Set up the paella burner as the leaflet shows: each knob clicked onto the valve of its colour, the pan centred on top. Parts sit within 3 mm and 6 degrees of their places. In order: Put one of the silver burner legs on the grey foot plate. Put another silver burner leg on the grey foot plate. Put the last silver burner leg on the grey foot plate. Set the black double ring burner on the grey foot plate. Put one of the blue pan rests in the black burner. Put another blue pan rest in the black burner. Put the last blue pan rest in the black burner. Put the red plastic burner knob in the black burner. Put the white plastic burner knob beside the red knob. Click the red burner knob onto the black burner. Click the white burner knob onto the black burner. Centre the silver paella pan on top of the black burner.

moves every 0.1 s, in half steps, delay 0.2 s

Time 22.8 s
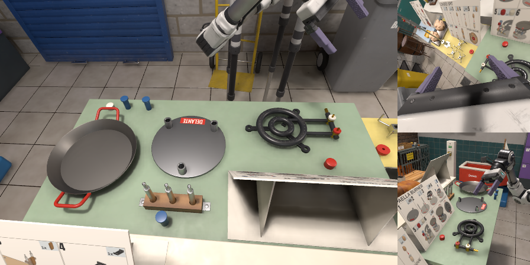C552 R588574384568562462431539439110e504608443

hold
B500499500
B501495500
B501489500
B502482500
B502477500
B503472500
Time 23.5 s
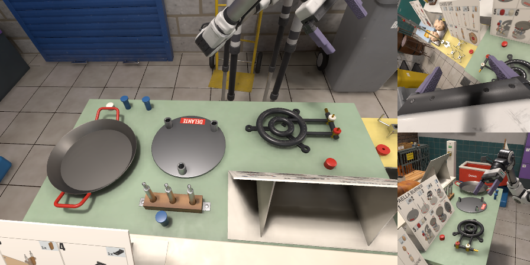C552 R586574384568563462431539439110e502608443

B503467500
B504463500
B504460500
B505458500
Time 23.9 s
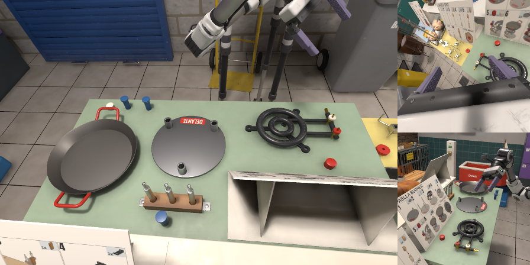C552 R576574383568563462431539439110e492608442

B505456500
B505455500
B504454500
B504455500
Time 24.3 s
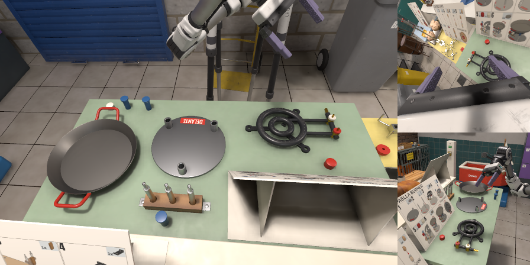C552 R559574382568562462431539439110e475608441

B505456500
B505458500
B504460500
B503464500
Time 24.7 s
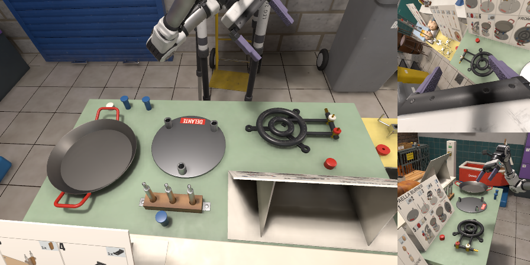C552 R540574381568562462431539439110e457608439

B503468500
B503473500
B503478500
B502484500
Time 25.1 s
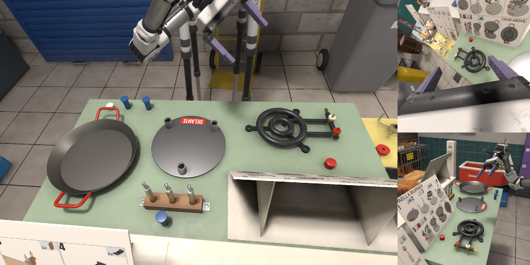C552 R524574379568562462431539439110e439608438

B501490500
B500495500
hold
hold
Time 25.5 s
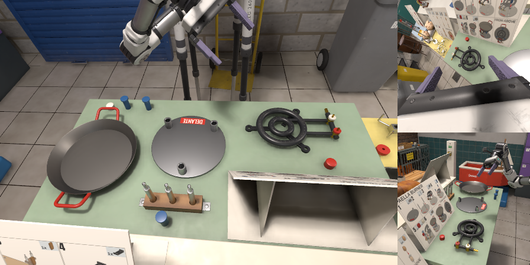C552 R518574379568562462431539439110e434608438

hold
R487510484503504503500
R473520467508508506500
R455530447513512513500
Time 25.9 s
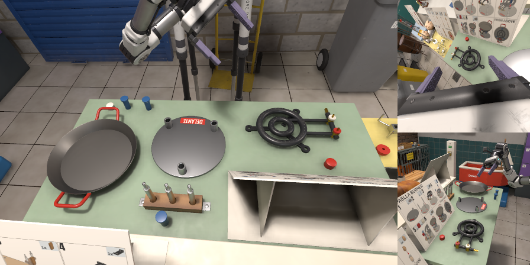C552 R518574379568562462431539440110e434608438

R446538434514516517460
R438544425516518518460
R433546421516522518460
R432546420516522518500
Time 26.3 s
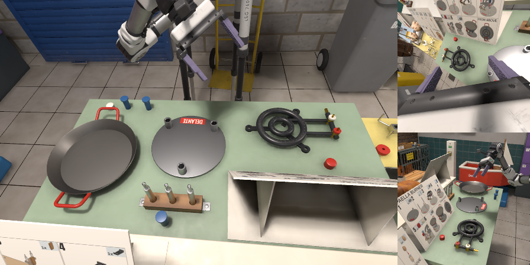C552 R509581367559571462422537450110e433605437

R430546421513524519460
R432546420513524519460
R432546420512524520462
R432544420512524520500
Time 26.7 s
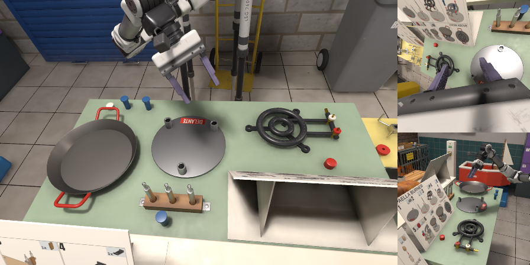C552 R495590351544582462411532466065e432599434

R430544421509524520500
R430544421509526520500e518478466
R429544420507526519500e521476463
R432544420506526521500
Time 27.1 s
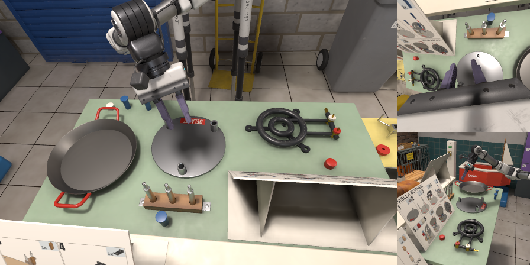C552 R481599335526589464404521483034e433592429

R432542420505526519500
R436538424503524518500
R440536432503522518500
R452526445500518516500
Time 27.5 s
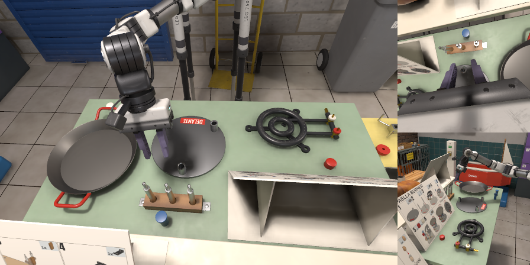C552 R468607319508594466400509502034e438587421

R468520460500514510500
R484510479498506506500
hold
R500500500499500502500
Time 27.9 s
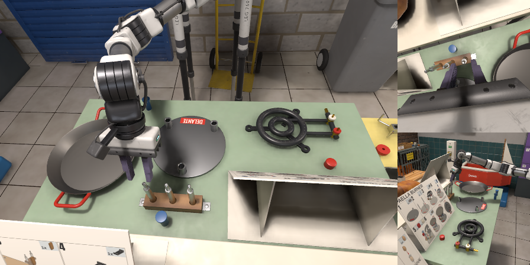C552 R459613308496594466401500513034e444582414

hold
R501500498
hold
hold
hold
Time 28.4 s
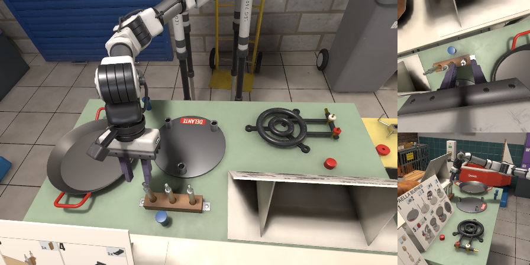C552 R459613308495594466401500513034e444582414

R505516494
R510534488
R510556488
R502564494
R500562500
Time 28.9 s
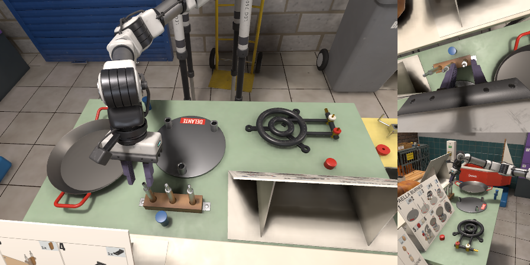C552 R460616307495594466401500513034e445584413

R499552502
R500544500
R499536502
R500522500
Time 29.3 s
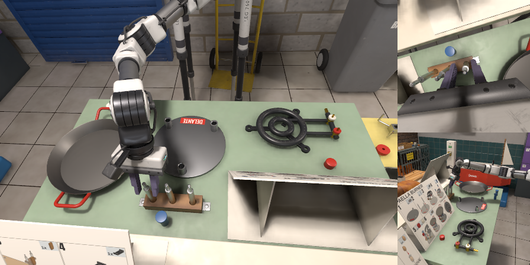C552 R461627306495594466401500513034e446589414

hold
hold
R500500500500500500466
hold
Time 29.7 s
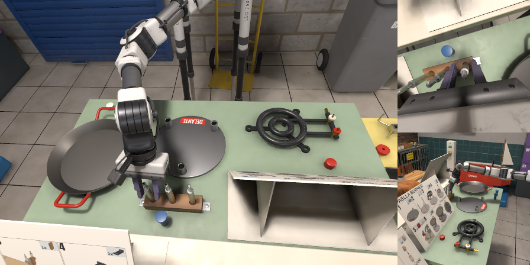C552 R460633306495594466401500513034e446592414

hold
hold
hold
hold
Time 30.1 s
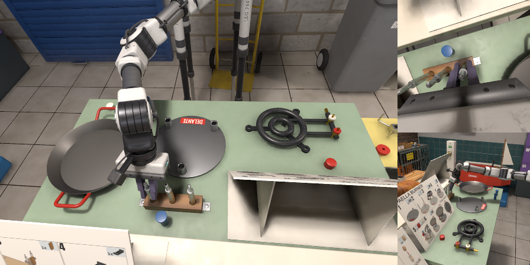C552 R460633306495594466401500513016e446592414

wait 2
R500478500
R500454500
R500430500
R502426507e498472493
R503440534500504500500
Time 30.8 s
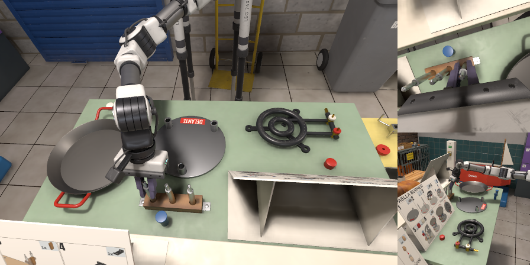C552 R460629306495594466401500513015e446590414

R506464565501506498500
R504488592501508498500
R507500607501508498500
R509508614502510501500
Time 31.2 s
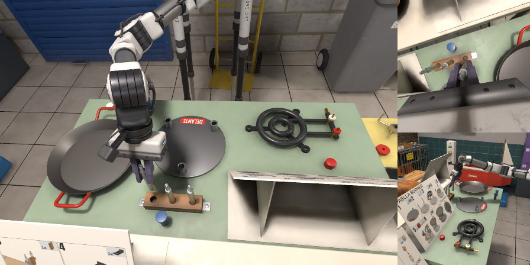C552 R461617313495594466401500515015e442587417

R509508614503510500500
R509508614501510498500
R508506616501510498500e462522580
R508506616500510500500e459498583
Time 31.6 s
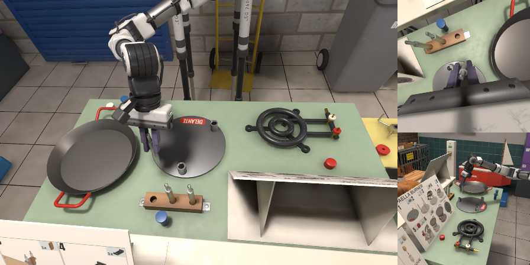C552 R462617337492594466403500522015e430595436

R509506614503510500500e457476586
R510508610501510498500e466480581
R508506600501510498500e472482578
R506506580e478478565
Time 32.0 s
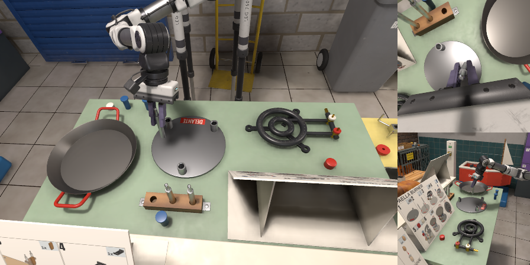C552 R464618357490594466404500528015e424594448

R504504558503504500500e483480548
R503504531e491492526
R501502511e497500510
Re499500502
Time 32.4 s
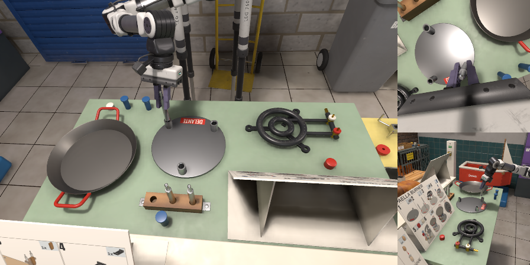C552 R465619374488594467406500533015e419591462

hold
hold
hold
hold
R496510502
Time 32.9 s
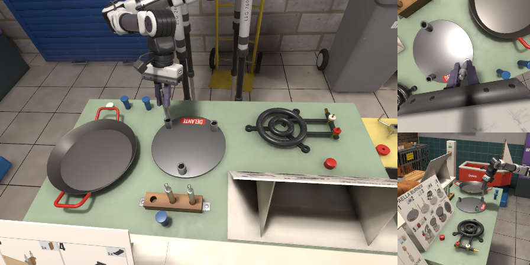C552 R465620375488594468406500533015e419590463

R493520502
R493524502
R497522500
R500528500
R500534500
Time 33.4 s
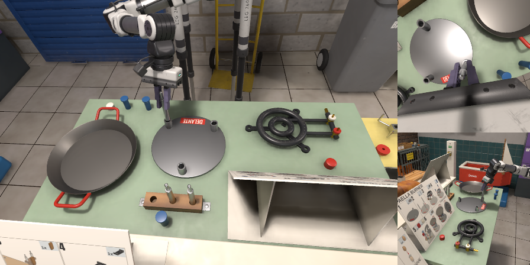C552 R464623375488594468406500533015e419592464

R500536500
R500534500
R500522500
hold
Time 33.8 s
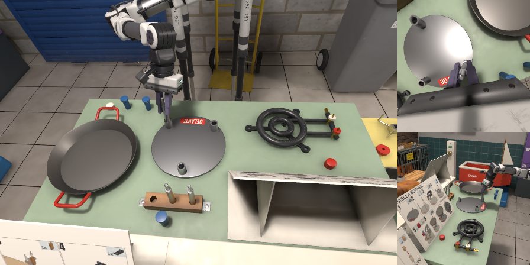C552 R464629375488594468406500533015e419595466

hold
R500502500500500500519
hold
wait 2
R500502500
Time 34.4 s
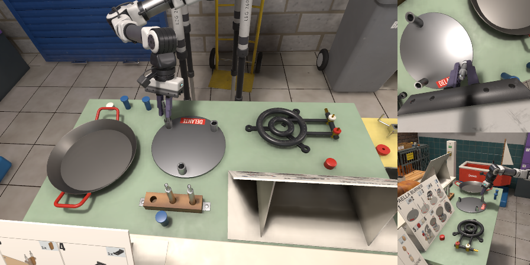C552 R464632375488594468406500533015e419596466

hold
hold
hold
hold
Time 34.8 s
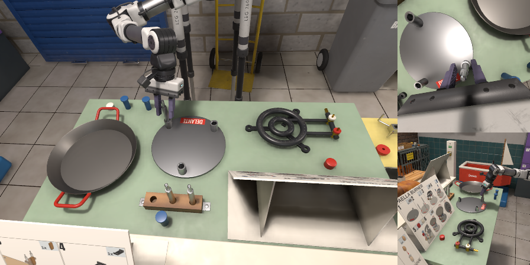C552 R464632375488594468406500533034e419596466

hold
R500480500
R500458500
R500436500
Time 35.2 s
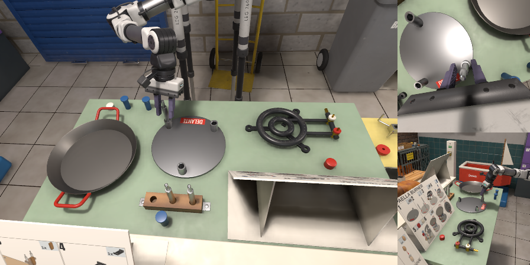C552 R464632375488594468406500533034e419596466

R501428498
R502426488
R502430476e493444471
R506446445500496500500e500432450
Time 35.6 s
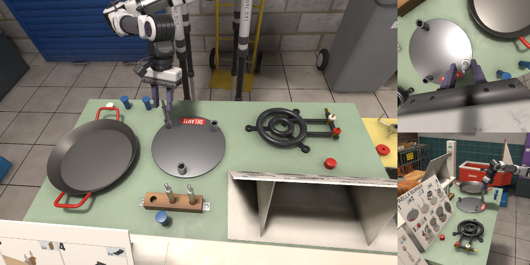C552 R464621376488594468406500533034e418591464

R511462418500492500500e509442432
R515480398500490500500
R514490392500492500500
R513500391500492500500
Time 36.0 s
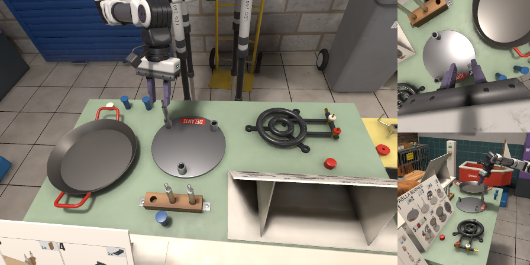C552 R465610366489594468405500531034e419579454

R513504391498490499500
R513510391497490500500
R513510391497490500500
R513510391499492502500
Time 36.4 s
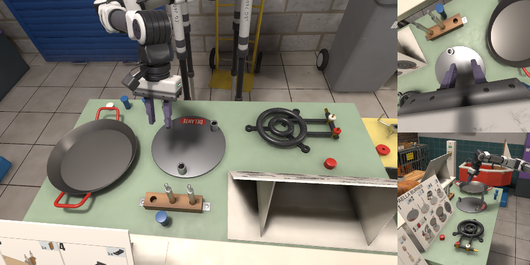C552 R468608344492594468403500525034e425575437

R513510394499492502500
R512512398499490502500
R510510407499492502500
R507508425497494500500
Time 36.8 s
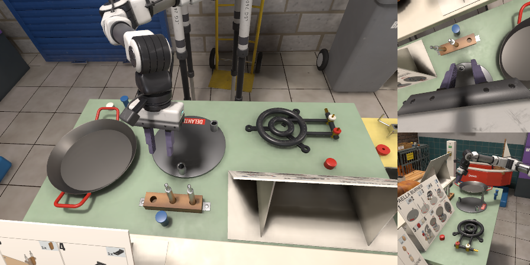C552 R471610322494594467402500519034e436573421

R507506448497496500500
R502504473
hold
hold
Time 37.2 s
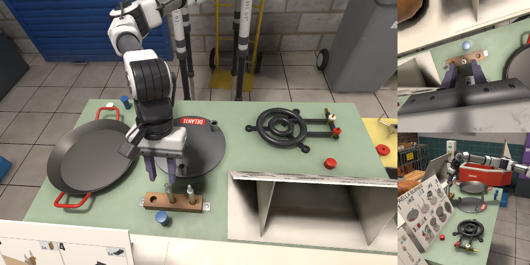C552 R474612306496594466401500514034e447572410

R500502500
hold
hold
hold
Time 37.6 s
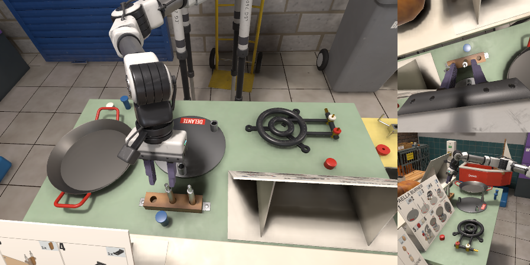C552 R474612306495594466401500514034e447572410

R503518500
R506540499
R504562498
R500568500
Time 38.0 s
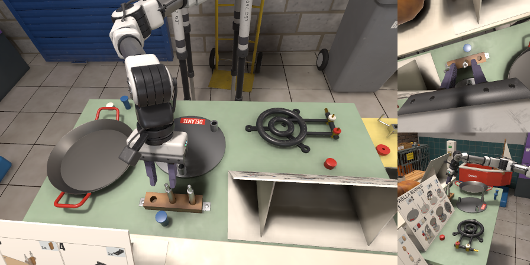C552 R474614306496594466401500514034e447573410

R499564502
R499552502
R500544500
R500536500
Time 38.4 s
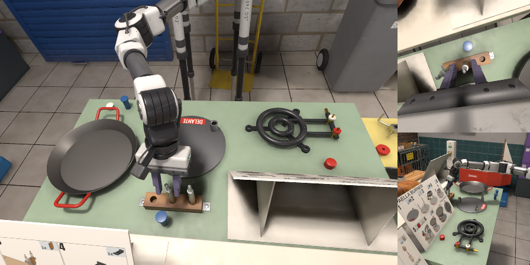C552 R474627306496594466401500514034e447579411

R500524500
hold
R500500500
R500498500500498500466
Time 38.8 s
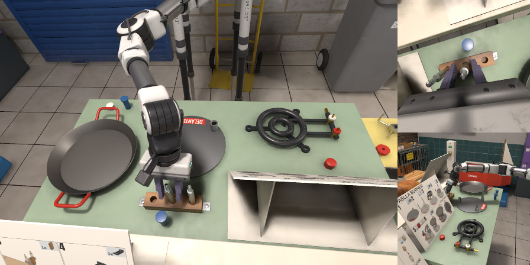C552 R474633305496594466401500514034e447583411

hold
R500500500500500500500
hold
hold
hold
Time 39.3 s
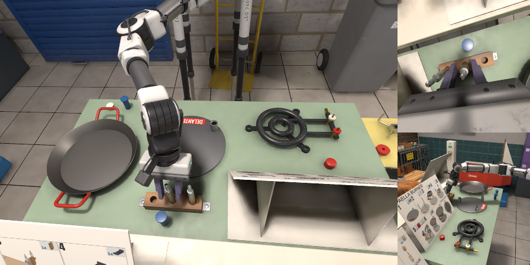C552 R474633306496594466401500513025e447583411

hold
hold
R500478500
R500454500
R500428500e500474497
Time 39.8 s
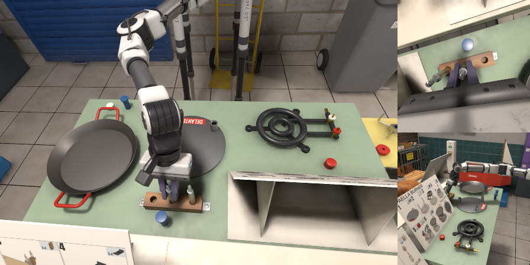C552 R474633306496594466401500513015e447582411

R505424507e497472500
R517438532500498500500
R530460564
R541482589500496500500
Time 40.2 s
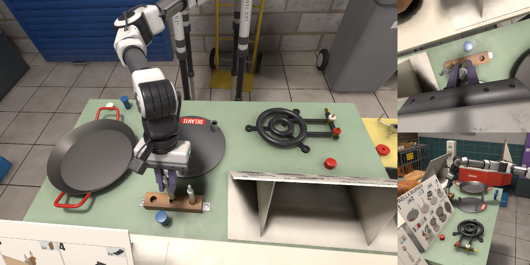C552 R475619306496594466401500513015e447578411

R547494599501496498500
R552506606503494500500
R553508609503494500500
R551510607
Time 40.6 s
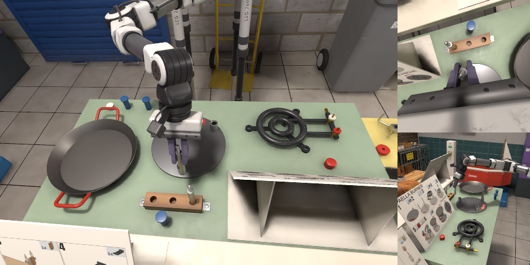C552 R484616327496594465401500510015e436577421

R551510607501496498500
R552512606501494498500
R552512606501494498500
R551510602e487520525
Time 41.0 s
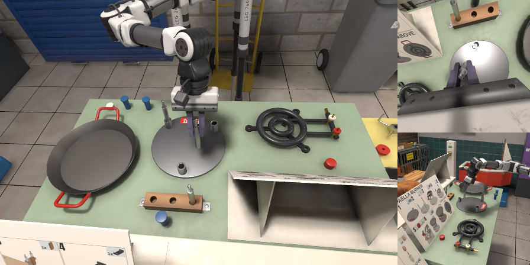C552 R493617346497594465400500507015e432579427

R546510595501496498500e491518521
R537508575500496500500
R525506555
R515502528
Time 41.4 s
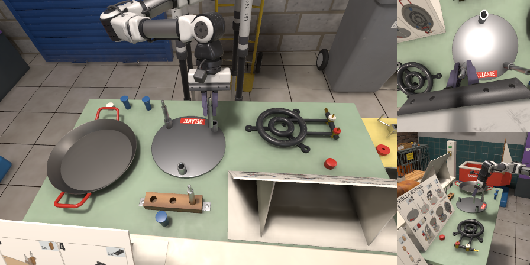C552 R502620365499594465400500504015e428582433

hold
R502500501
hold
hold
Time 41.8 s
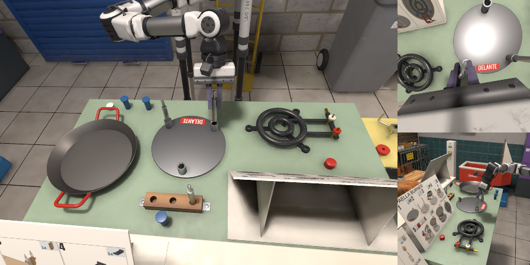C552 R505620371499594465400500503015e428583434

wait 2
R500510500
R499520502
R499524502
R498522499
R500526500
